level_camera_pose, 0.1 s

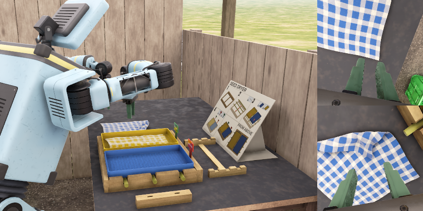R -133 493 1548, 1 100 0, -20 0 -98, 45. L -279 495 1682, 0 100 0, -98 0 -22, 20. Base. Camera 600, 0 28 96, 100 -1 0
R467623637501600500480500402045 L430624670500600500402500478020 B500500500

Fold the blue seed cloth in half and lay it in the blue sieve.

R467626637501600500485500401040 L430627670
